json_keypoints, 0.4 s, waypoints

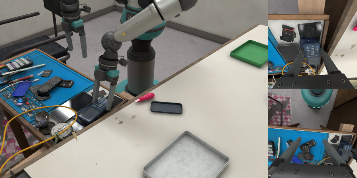R 398 -16 126, 0 0 -100, 0 100 0, 80. L 490 214 30, 35 5 -93, -9 100 2, 55. Camera 912 733 606, -60 -52 -61, -65 76 0
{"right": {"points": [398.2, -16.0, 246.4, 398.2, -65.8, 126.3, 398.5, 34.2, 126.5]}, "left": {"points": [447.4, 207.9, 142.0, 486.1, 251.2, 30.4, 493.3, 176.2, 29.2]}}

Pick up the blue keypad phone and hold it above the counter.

{"right": {"points": [398.0, -16.2, 246.4, 398.1, -66.0, 126.3, 398.4, 34.0, 126.5]}, "left": {"points": [438.1, 173.4, 175.9, 477.5, 212.0, 64.4, 483.7, 146.5, 63.3]}}
